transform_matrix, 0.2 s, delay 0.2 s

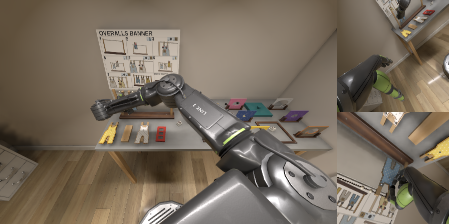R 681 -73 170, 87 -49 10, 14 4 -99, 3, tips 17 33 107, 19 59 108, 6 44 66, -10 42 58, -22 41 53. L 328 483 239, 0 -1 -100, -81 58 -1, 96, tips 15 12 123, 21 -106 124, 4 -106 125, -13 -107 122, -28 -104 102. Base. Head -30 44. Camera 94 -37 563, 62 -36 -69, -49 -87 0
right matrix: -0.476 0.142 0.868 0.681 -0.873 0.044 -0.486 -0.073 -0.107 -0.989 0.103 0.170; gripper: 0.003; thumb: 0.017 0.033 0.107; index: 0.019 0.059 0.108; middle: 0.006 0.044 0.066; ring: -0.010 0.042 0.058; little: -0.022 0.041 0.053
left matrix: -0.584 -0.812 0.004 0.328 -0.812 0.584 -0.010 0.483 0.006 -0.009 -1.000 0.239; gripper: 0.096; thumb: 0.015 0.012 0.123; index: 0.021 -0.106 0.124; middle: 0.004 -0.106 0.125; ring: -0.013 -0.107 0.122; little: -0.028 -0.104 0.102
base: 0.000 0.000 0.000
head: -0.517 0.767

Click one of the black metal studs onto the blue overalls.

right matrix: -0.466 0.231 0.854 0.691 -0.879 -0.008 -0.477 -0.077 -0.104 -0.973 0.207 0.170; gripper: 0.000; thumb: 0.017 0.035 0.105; index: 0.019 0.055 0.106; little: -0.021 0.041 0.053
left matrix: -0.584 -0.812 0.004 0.328 -0.812 0.584 -0.009 0.483 0.005 -0.009 -1.000 0.239
